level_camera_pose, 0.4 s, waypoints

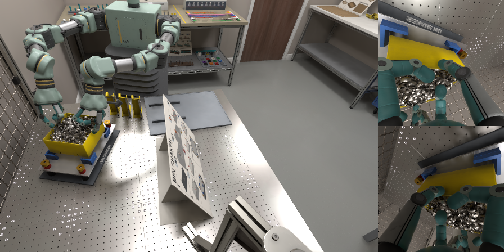R -510 610 614, 4 90 -43, 88 16 44, 10, tips 0 -1 147, 17 10 108, -16 10 108. L -344 608 595, -11 91 -41, 77 -18 -61, 11, tips 0 2 148, 17 -9 108, -16 -10 108. Base. Camera 767, 4 69 72, 100 -6 0
R373653404504590457588516544010t500500500i500500500m500500500 L414652399489591459577482439011t500500500i500500500m500500500 B500500500

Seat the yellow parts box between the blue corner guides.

R377657404507590457587515546025t500525481 L410657400487590459576483437026t500474480
